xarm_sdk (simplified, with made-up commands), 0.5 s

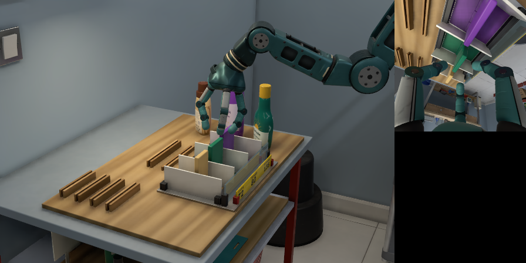R 573 -60 1009, 17 25 -95, -82 57 0, 56, tips 0 -37 153, 31 18 152, -31 18 152. Base. Camera 734 1192 1519, -8 -92 -38, -100 8 0
arm.set_servo_cartesian([572.8, -59.9, 1009.4, 179.8, 17.4, -124.8])
arm.set_gripper_position(321)
arm.move_thumb(0.0, -37.3, 152.5)
arm.move_index(30.9, 17.9, 152.3)
arm.move_middle(-30.9, 17.8, 152.1)
base.move(0.0, 0.0, 0.0)

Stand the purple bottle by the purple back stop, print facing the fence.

arm.set_servo_cartesian([547.9, -164.3, 1080.7, 172.8, 7.9, -156.2])
arm.set_gripper_position(409)
arm.move_thumb(0.0, -44.1, 152.4)
arm.move_index(37.6, 21.4, 152.1)
arm.move_middle(-38.4, 22.3, 152.0)
